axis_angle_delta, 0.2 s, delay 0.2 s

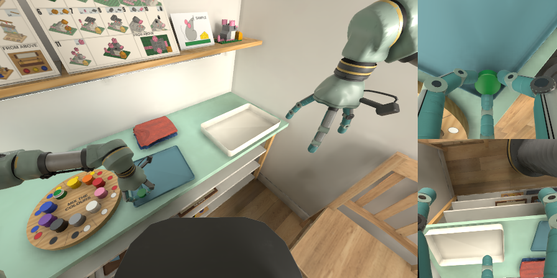R 423 -306 1114, 0 0 -100, 0 100 0, 142, tips 0 -82 147, 71 41 147, -71 41 147. L 386 270 817, 0 0 -100, 1 -100 0, 31, tips 0 24 146, 20 -11 146, -20 -12 146. Base. Camera 108 -1 1382, 72 -1 -69, -1 -100 0

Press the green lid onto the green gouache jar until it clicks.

right position: -0.1 0.0 0.0
left position: -0.2 9.0 4.5; rotation: 0.00 -0.08 -1.00 2.3; gripper: 1.6; thumb: 0.0 -1.5 -0.6; index: -1.9 1.0 -1.0; middle: 1.9 1.1 -1.0
base: 0.0 0.0 0.0
